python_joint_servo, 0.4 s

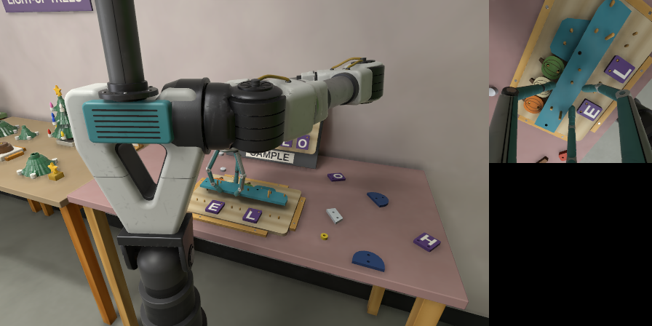R joints 97 49 -100 133 -95 83 101, 327 -124 46, 0 0 -100, -95 31 0, 57, tips 0 -41 199, 26 19 199, -26 19 198. Torso joints 293. Base. Camera -444 -214 546, 88 5 -47, 5 -100 -1
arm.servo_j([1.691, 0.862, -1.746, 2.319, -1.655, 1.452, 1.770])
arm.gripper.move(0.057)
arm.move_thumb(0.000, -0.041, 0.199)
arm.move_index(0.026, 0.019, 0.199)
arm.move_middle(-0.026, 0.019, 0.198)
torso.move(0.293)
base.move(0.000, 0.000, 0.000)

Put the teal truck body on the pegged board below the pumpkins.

arm.servo_j([1.672, 0.862, -1.756, 2.318, -1.677, 1.441, 1.771])
arm.gripper.move(0.042)
arm.move_thumb(0.000, -0.029, 0.198)
arm.move_index(0.020, 0.010, 0.197)
arm.move_middle(-0.020, 0.010, 0.196)
